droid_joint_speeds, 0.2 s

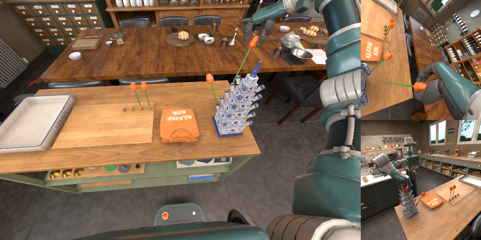R joints 93 47 -58 51 94 -85 -52, 681 -350 396, 16 -7 -98, 61 79 4, 23, tips 15 25 124, 23 62 125, 7 65 125, -10 43 56, -22 42 51. Torso joints 770. Base. Camera 128 -10 642, 58 -4 -81, -7 -100 0

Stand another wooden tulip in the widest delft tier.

[-0.22, 0.15, 0.10, -0.34, 0.08, -0.05, -0.41, 0.91, 0.000, 0.000, 0.000, 0.000, 0.000, 0.000, 0.000, 0.000, 0.000, 0.000, 0.000, 0.000, 0.000, 0.000, 0.000, 0.000, 0.000, 0.000, 0.00]
